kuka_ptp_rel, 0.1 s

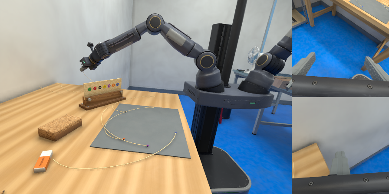R joints 105 42 16 59 -82 31 -89, -109 -910 892, -50 -65 -57, -80 61 0, 0. L joints -1 17 -5 128 66 35 57, 407 76 938, 32 -73 -60, -88 -46 10, 110. Torso joints 462. Camera 963 -636 1077, -94 12 -31, 11 99 7

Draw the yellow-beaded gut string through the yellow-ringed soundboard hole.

R: GRIP(0.2)
